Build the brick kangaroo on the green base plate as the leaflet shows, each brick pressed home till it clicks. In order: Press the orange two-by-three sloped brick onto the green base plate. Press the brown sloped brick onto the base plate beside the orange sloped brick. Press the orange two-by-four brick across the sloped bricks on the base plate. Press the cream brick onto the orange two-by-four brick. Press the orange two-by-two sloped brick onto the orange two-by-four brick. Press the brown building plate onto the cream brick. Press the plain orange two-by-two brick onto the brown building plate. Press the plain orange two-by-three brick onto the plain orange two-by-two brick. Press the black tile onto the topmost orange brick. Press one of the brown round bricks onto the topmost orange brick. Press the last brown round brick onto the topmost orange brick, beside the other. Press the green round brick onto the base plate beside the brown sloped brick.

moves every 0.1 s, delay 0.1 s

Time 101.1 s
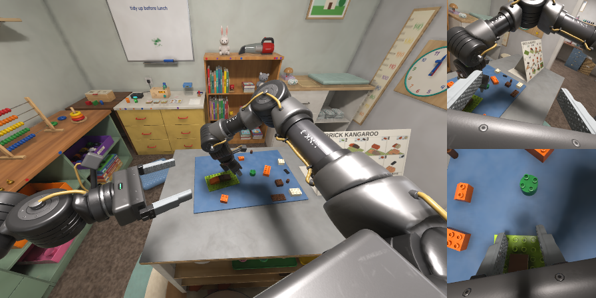C540 R520644381540587528557500418043e536544352 L476570310584513552553493416110e365591256

R537502510508485491500
R537502510509484491500
R536502509509484492500
R536502509509484492500
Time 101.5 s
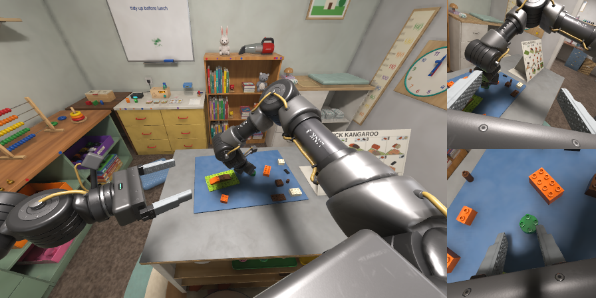C540 R536644385543578547574500432043e543545354 L476570310584513552553493416110e365591256

R536502510510485493500
R535502510510485494500e530512504
R533501509510485494500e538514503
R530501508510486495500e539518502
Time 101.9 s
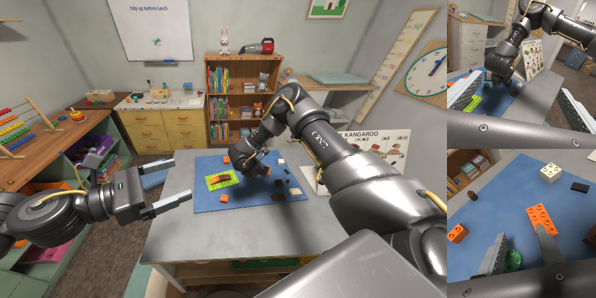C540 R550645389537566565587500450043e552548355 L476570310584513552553493416110e365591256

R522501505508490497500e531511499
R513500503505494498500e519506499
R506501502
hold
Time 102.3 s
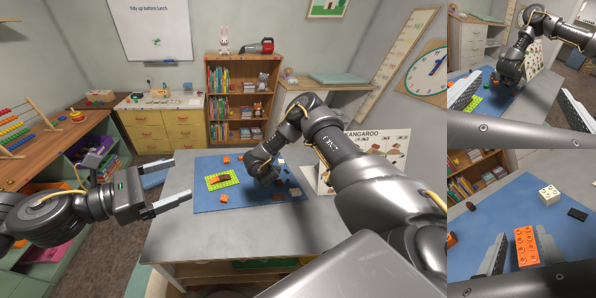C540 R560644391529557577593500464043e564554356 L476569310584513552553493416110e365591256

hold
hold
hold
R500505502
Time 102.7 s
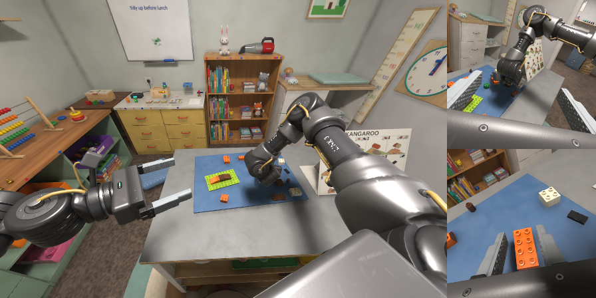C540 R560644392529556578594500465043e565554356 L476569310584513552553493416110e365590257

R501509504500499500500
R502515505
R502518505e510511500
R501516503e511512500
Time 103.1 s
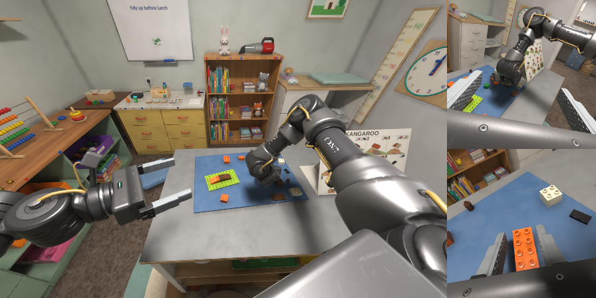C540 R561647393529556578594500465043e567556356 L476569310584513552553493416110e365590257

R500510501e510508500
hold
hold
R500501500
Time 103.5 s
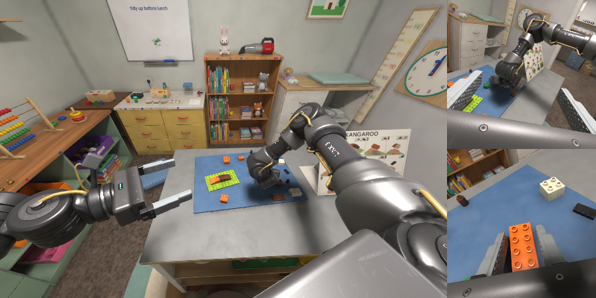C540 R561652394529556578594500465043e570561355 L476570310584513552553493416110e365591256

R500501500500500500477
hold
hold
hold
hold
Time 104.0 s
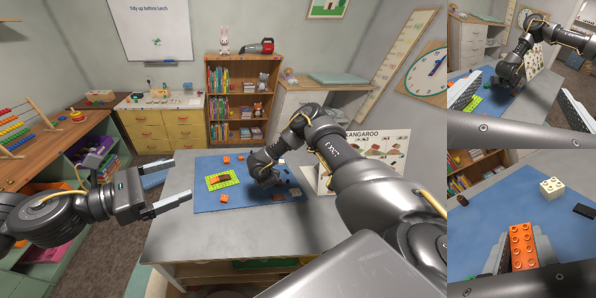C540 R561652394529556578594500465031e570561355 L476570310584513552553493416110e365591256

hold
R500500500
R499494500500498500500
R496488500500496500500
R491487499500492501500e519486497
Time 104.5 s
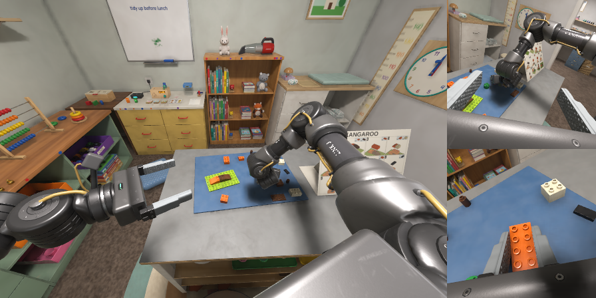C540 R560651394528556578594500466031e570560355 L476570310584513552553493416110e365591256

R486489498500487500500e531490495
R482492497500483500500e541489491
R481494498500482500500e544484488
R482495497500483501500e542480487
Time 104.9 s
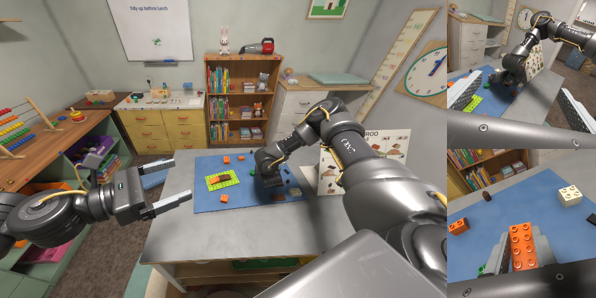C540 R554646393512556582599500485031e580556354 L476570310584513552553493416110e365591256

R483496496500485501500e543488483
R483495496500486501500e546500480
R482494497500484501500e543505481
R479493497500481501500e536510481
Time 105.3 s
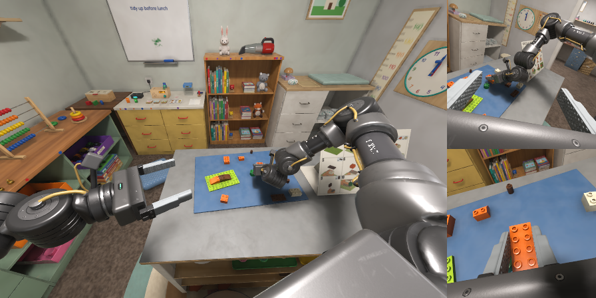C540 R548644392496557582600500505031e598554348 L476569310584513552553493416110e365591256

R477492497501479501500e532511483
R476492496501479500500e528512483
R477492495501479501500e525510484
R478494494500479501500e523510484
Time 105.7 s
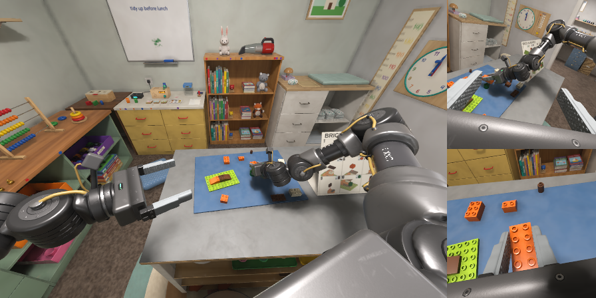C540 R538640390473556578595500533031e610558341 L476570310584513552553493416110e365591256

R478494494500479501500e519507486
R478494494500479500500e515507488
R478494493500479500500e513506489
R479494493500480500500e509504492
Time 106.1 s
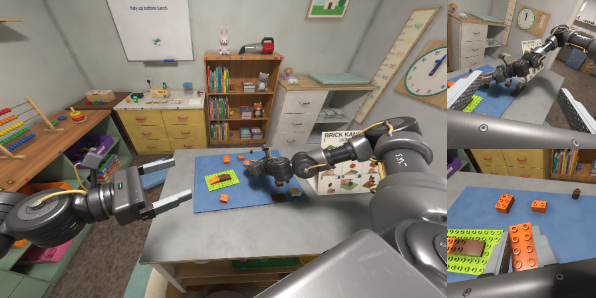C540 R529637388451556567581500559031e617562336 L476569310584513552553493416110e365591256

R480494493500480500500e506501495
R479494493500480500500e502497499
R479497493500480500500e496494504
R479499493500480500500
